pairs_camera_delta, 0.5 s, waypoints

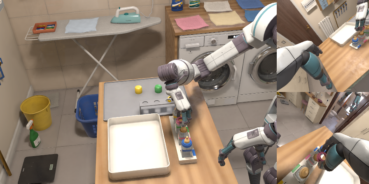R 219 135 1599, 5 78 62, 38 56 -74, 42, tips 21 26 153, 30 89 155, 5 88 154. L 381 249 1154, 6 80 60, 99 3 -14, 119, tips 21 14 152, 30 -130 154, 6 -130 154. Base. Camera 1268, -6 -80 -60

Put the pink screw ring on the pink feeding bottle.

R: position x=+16 y=+39 z=+16 rotation rx=-0.4 ry=+0.0 rz=-0.6 grip=-14 thumb thumb_x=+1 thumb_y=+17 thumb_z=-3 index index_x=+0 index_y=-12 index_z=-2 middle middle_x=+1 middle_y=-4 middle_z=-1 | L: position x=-1 y=+0 z=+0 | base forward=+0 left=+0 turn_left=+0.0
